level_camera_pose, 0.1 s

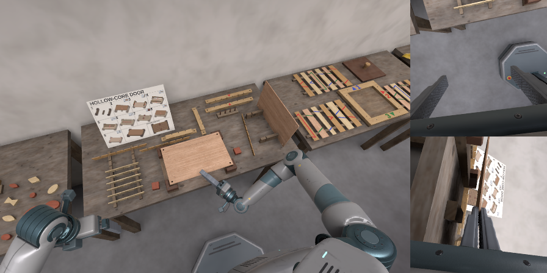R 4 1015 389, -76 0 65, 0 -100 0, 4. L -346 737 60, 0 100 0, 96 0 29, 128. Base. Camera 1904, 2 85 52, 100 -2 0
R501754347424500565500400500004 L414684265500600500596500529128 B500500500

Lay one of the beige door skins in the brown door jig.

R500755347424499565500400499000 L413684265500600500596500529128
